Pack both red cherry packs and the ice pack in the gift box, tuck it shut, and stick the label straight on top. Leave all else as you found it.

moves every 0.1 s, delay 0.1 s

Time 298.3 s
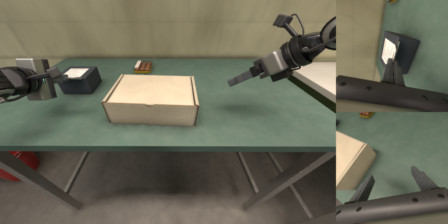C541 R556552348456573553580505560088e622526262 L407557361500540592500592460000e371531248 E500541

L500495501
L500485503
L500475505e502490504
L500474507
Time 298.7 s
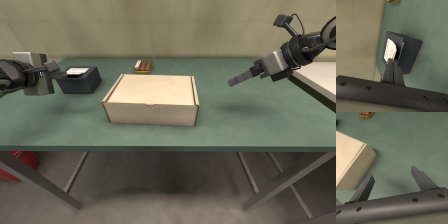C541 R556552348456573553580505560088e622526262 L407553361501542591500591458000e372530248 E500541

L500472508
L500471507
L500472507
L500483504
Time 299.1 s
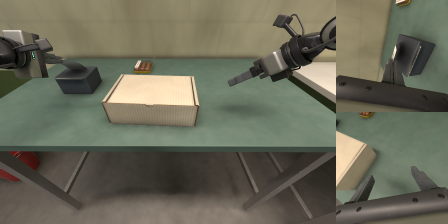C541 R556552348456573553580505560088e622526262 L407541364501543590500590457000e373526251 E500541

L500494501
hold
hold
hold
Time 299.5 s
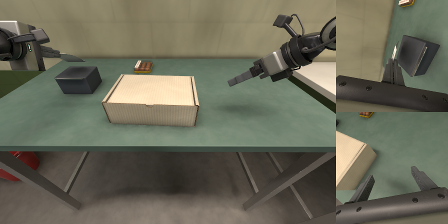C541 R556552348456573553580505560088e622526262 L407538365500543590500590457000e373525252 E500541

hold
hold
L499501501
hold
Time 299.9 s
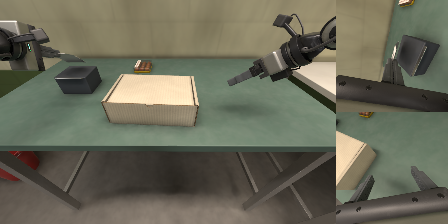C541 R556552348456573553580505560088e622526262 L407538365500542591500591458000e373525252 E500541

L500501500
hold
hold
L522496494
L545493487500501500500
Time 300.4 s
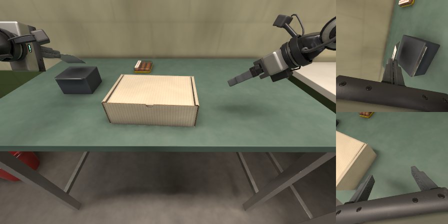C541 R556552348456573553580505560088e622526262 L407538365500542591500591458000e373525252 E500541

L557493484
L556495484500501500500e510487521
L555496484e513485524
L555496483e516485527
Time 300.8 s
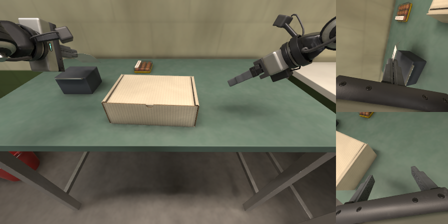C541 R556552348456573553580505560088e622526262 L425536360501542591499591458000e376522259 E500541

L554498482500501500500e519486529
L554498481e523485531
L554499480500502500500e528484532
L554500480e533483533
